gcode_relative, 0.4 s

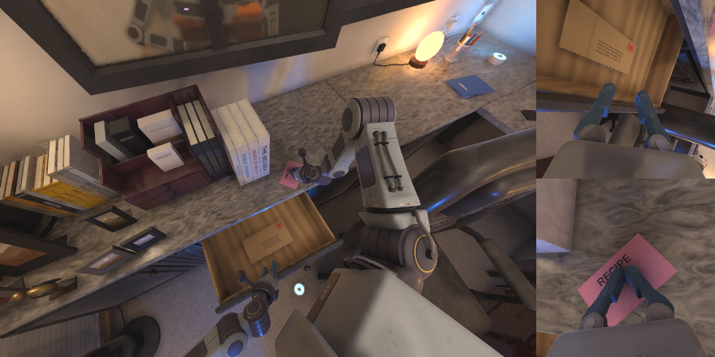R 355 -411 817, 64 -14 -75, -21 -98 0, 0. L 192 -50 793, 25 -62 -74, -26 -78 57, 28. Base. Head -51 64. Camera 200 -49 1505, 28 -34 -90, -77 -64 0

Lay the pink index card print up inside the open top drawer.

T1 G91 G1 X-10.2 Y42.9 Z0.6 A0.2 B2.1 C8.0 S0.2
T2 G91 G1 X9.7 Y-4.6 Z2.7 A-1.7 B0.4 C-0.1 S28.2
